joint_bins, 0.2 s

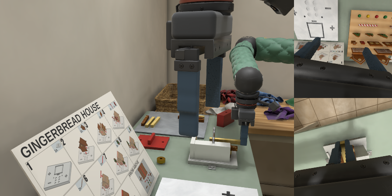R joints 92 26 -98 127 -93 83 -89, 519 51 72, 0 0 -100, -18 98 0, 12. L joints 28 105 -12 114 109 -99 21, 519 631 347, 0 0 -100, 0 100 0, 110. Torso joints 623. Base. Camera 435 969 453, 42 -87 -25, -90 -43 -2

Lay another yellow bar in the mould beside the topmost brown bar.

128 127 128 128 127 128 128 24 129 128 127 128 128 128 128 255 128 128 128 128
